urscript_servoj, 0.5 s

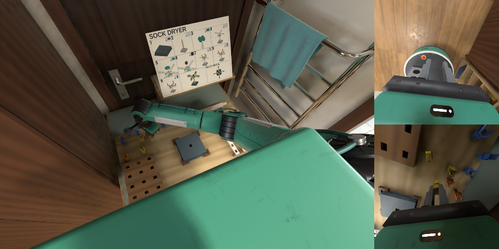R joints 43 11 -65 75 43 -87 -67, 577 -21 894, 0 1 -100, 87 50 1, 11. L joints -50 -4 27 99 -157 53 -123, 5 402 704, 0 0 -100, 100 3 0, 30. Torso joints 858. Base. Head -23 57. Camera 117 -27 1636, 50 -22 -84, -40 -92 0
servoj([0.7425, 0.2001, -1.1294, 1.3049, 0.7427, -1.5195, -1.1610]) # right
rq_move(229) # right
servoj([-0.8783, -0.0617, 0.4671, 1.7223, -2.7393, 0.9286, -2.1470]) # left
rq_move(186) # left
set_torso([0.858])
set_base([0.000, 0.000, 0.0000])
set_head([-0.4071, 0.9900])

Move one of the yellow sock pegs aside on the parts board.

servoj([0.7289, 0.2529, -1.1201, 1.3354, 0.7535, -1.5106, -1.1840]) # right
rq_move(237) # right
set_base([0.000, 0.000, -0.0003])
